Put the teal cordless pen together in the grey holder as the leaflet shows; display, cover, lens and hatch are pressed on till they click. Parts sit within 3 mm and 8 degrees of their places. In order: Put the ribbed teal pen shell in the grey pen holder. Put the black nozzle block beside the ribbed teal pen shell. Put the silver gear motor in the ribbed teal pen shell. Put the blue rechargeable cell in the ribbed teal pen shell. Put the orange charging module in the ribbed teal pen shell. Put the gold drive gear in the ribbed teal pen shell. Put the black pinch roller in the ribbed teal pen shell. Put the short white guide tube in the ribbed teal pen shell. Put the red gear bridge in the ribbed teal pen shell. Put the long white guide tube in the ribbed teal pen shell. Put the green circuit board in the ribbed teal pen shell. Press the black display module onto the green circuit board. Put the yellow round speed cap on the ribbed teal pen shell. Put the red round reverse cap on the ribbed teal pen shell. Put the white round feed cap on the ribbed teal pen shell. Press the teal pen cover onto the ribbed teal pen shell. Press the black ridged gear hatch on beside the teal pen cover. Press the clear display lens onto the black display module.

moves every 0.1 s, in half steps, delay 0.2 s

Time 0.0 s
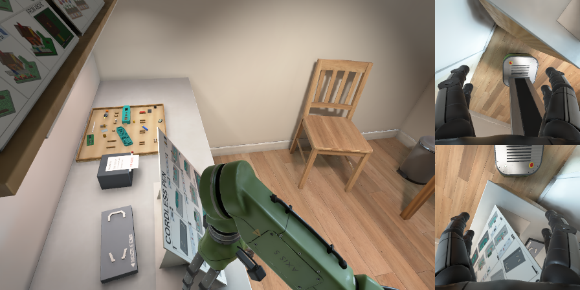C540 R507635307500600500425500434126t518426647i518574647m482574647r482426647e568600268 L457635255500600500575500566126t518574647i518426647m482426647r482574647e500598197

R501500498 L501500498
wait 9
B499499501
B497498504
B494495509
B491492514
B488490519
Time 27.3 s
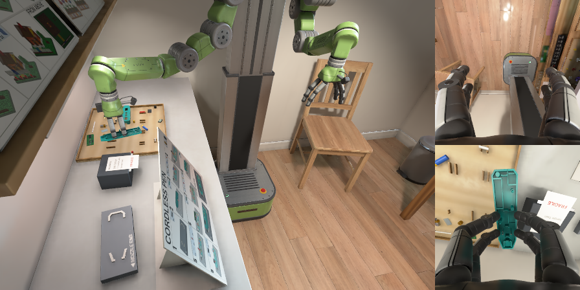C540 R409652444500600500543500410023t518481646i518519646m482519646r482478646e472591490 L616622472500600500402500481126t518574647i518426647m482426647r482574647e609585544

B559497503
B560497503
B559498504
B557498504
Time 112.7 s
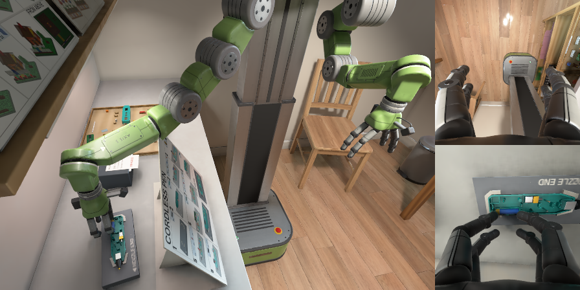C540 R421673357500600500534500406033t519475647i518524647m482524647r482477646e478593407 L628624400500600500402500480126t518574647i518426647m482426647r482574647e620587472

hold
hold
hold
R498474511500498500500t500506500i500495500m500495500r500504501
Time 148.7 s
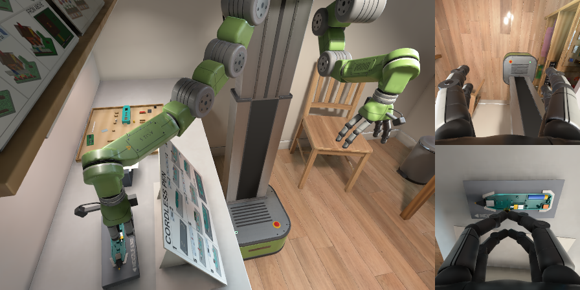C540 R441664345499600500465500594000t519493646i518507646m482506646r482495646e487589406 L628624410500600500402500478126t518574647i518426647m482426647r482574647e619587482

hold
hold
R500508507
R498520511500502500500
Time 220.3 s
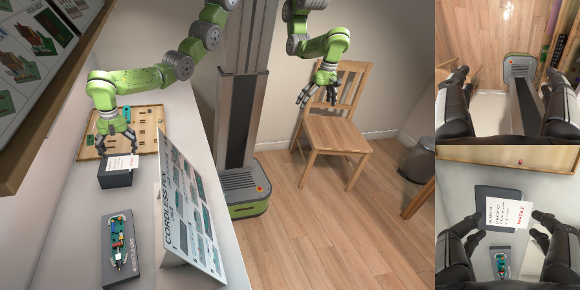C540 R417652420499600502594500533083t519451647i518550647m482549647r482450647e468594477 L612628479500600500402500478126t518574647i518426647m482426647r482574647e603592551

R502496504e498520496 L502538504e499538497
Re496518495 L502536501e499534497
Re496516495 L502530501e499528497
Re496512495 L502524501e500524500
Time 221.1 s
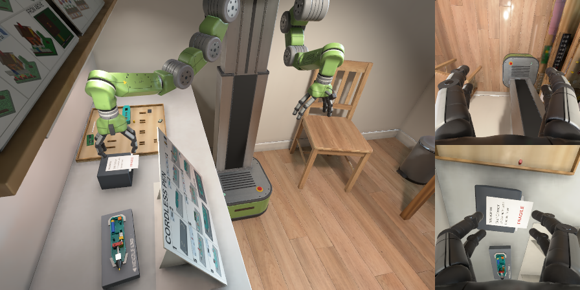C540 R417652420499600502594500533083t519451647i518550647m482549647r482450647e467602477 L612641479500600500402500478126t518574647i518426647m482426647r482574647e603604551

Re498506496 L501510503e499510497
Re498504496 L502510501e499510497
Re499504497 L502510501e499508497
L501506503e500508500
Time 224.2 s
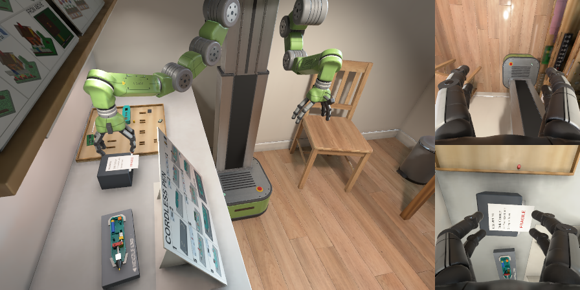C540 R414653424500600502597500524083t519451647i518550647m482549647r482450647e466606479 L612646479500600500402500478126t518574647i518426647m482426647r482574647e603609551

R440516590498552499500
R438514591500554500500
R438514591502554501500
R438514591500554500500
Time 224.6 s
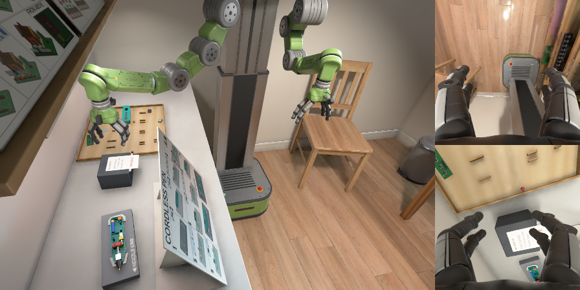C540 R402656441501600501599499489083t519451647i518550647m482549647r482450647e461609487 L612646479500600500402500478126t518574647i518426647m482426647r482574647e603609551

R438514591500554500500
R436514592501554503500
R438514591501554503500
R439514592499554502500
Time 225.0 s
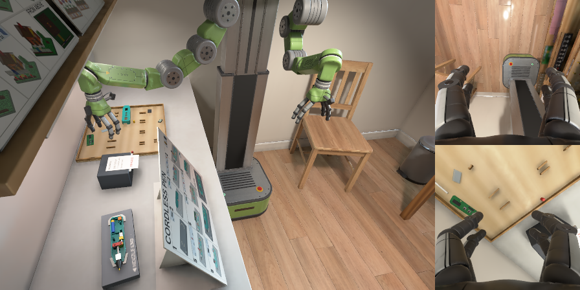C540 R389660460501600501587499451083t519451647i518550647m482549647r482450647e455610496 L612646479500600500402500478126t518574647i518426647m482426647r482574647e603609551

R438514591499554502500
R441516586501552503500
R444516581501550503500
R452516574501544503500
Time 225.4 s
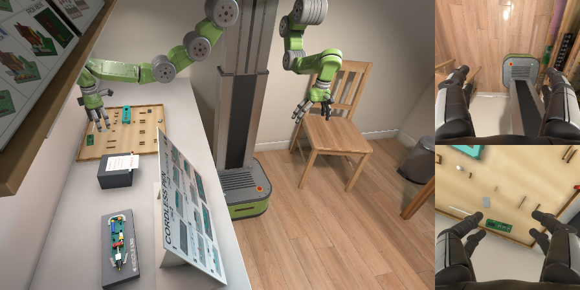C540 R377663477501600500565499424083t519451647i518550647m482549647r482450647e447607504 L612646479500600500402500478126t518574647i518426647m482426647r482574647e603609551

R457518563499538502500
R467524548499528502500
R477528533501518503500
R490528518
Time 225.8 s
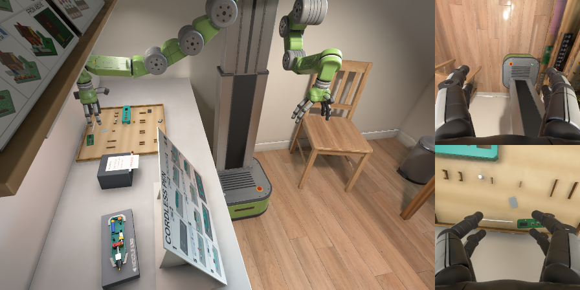C540 R364667494501600499531499405083t519451647i518550647m482549647r482450647e439601510 L612646479500600500402500478126t518574647i518426647m482426647r482574647e603609551

R498524506
R503514499500500500500
hold
hold
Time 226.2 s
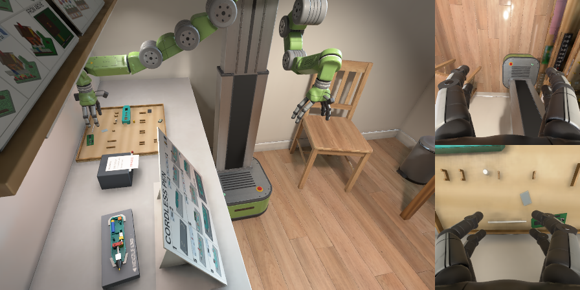C540 R360674499500600500523500403083t519451647i518550647m482549647r482450647e435596512 L612646479500600500402500478126t518574647i518426647m482426647r482574647e603609551

hold
hold
R503502502 L502504501
R503514502e503518499 L502514501e500514500
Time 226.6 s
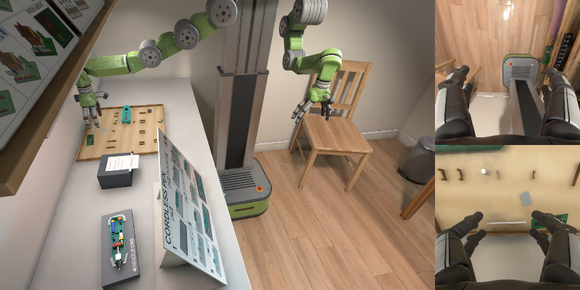C540 R360674499500600500523499403083t519451647i518550647m482549647r482450647e435595512 L612646479500600500402500478126t518574647i518426647m482426647r482574647e603609551

R502524501e503532499 L502526501e500526500
R503524499e503528499 L502526501e500526500
R500508500
L503502499
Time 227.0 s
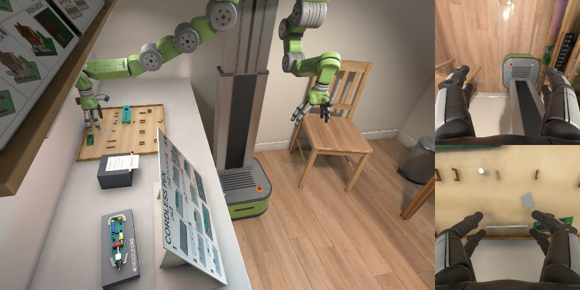C540 R361678499500600500523500403083t519451647i518550647m482549647r482450647e435599512 L612650479500600500402500478126t518574647i518426647m482426647r482574647e603612551

hold
hold
hold
R502506504501500503500
R503514507501498503500
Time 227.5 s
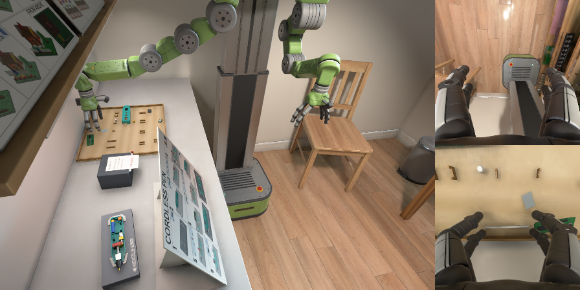C540 R360679499500600500523500403083t519451647i518550647m482549647r482450647e435600512 L612651479500600500402500478126t518574647i518426647m482426647r482574647e603614551

R504510505
hold
hold
hold
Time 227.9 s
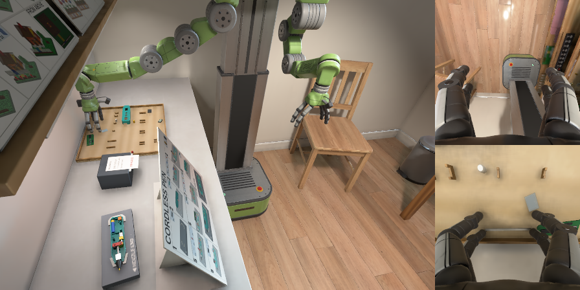C540 R360681500499600500524500403083t519451647i518550647m482549647r482450647e435601512 L612651479500600500402500478126t518574647i518426647m482426647r482574647e603614551

hold
R504498501
hold
R503498499
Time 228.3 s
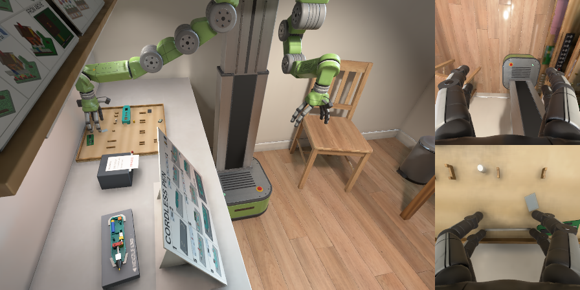C540 R360681500499600500524500403083t519451647i518550647m482549647r482450647e435601512 L612651479500600500402500478126t518574647i518426647m482426647r482574647e603614551

hold
hold
hold
hold
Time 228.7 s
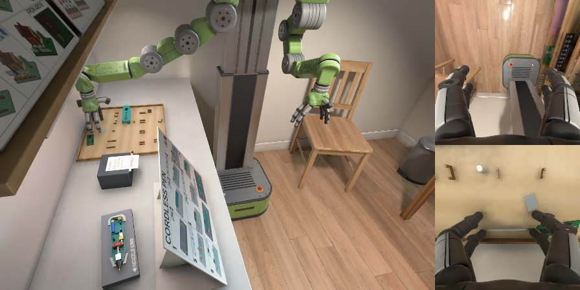C540 R361681499499600500524500403083t519451647i518550647m482549647r482450647e435601512 L612651479500600500402500478126t518574647i518426647m482426647r482574647e603614551

R503500502
hold
R504502501
Rt500506500i500495500m500496500r500505500
hold
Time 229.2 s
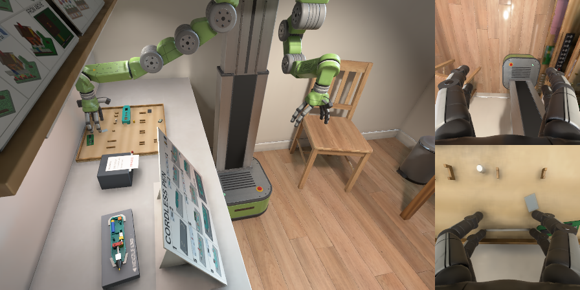C540 R361681500499600500524500403083t519451647i518550647m482550647r482450647e435601512 L612651479500600500402500478126t518574647i518426647m482426647r482574647e603614551

Rm500501500
Ri500495500r500505500
Ri500495500r500506500
Rt500501500
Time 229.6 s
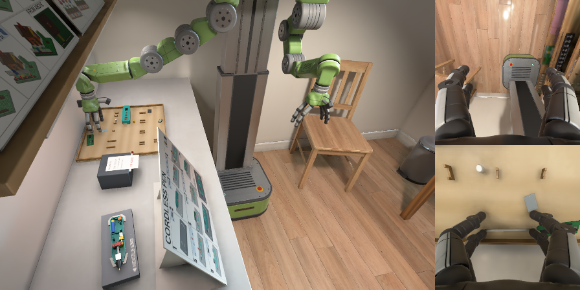C540 R361682499499600500524500403074t519456647i518546647m482549647r482451646e435601512 L612651479500600500402500478126t518574647i518426647m482426647r482574647e603614551

Rt500503500i500498500r500506500
Rt500501500i500498500m500497500r500503500
Rt500505499i500492499m500491500r500509500
Rt500507499i500488499m500487500r500512500
